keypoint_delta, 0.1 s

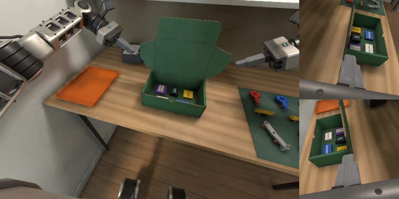R 315 229 365, -81 53 24, 28 0 96, 0. L -76 229 473, 81 54 -24, -29 1 -96, 0. Base. Head 9 49. Camera 391, 0 75 66, 100 0 0

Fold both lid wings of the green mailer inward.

R500500500500499500500499500 L501500502502498502501498502 B500500500 E499499
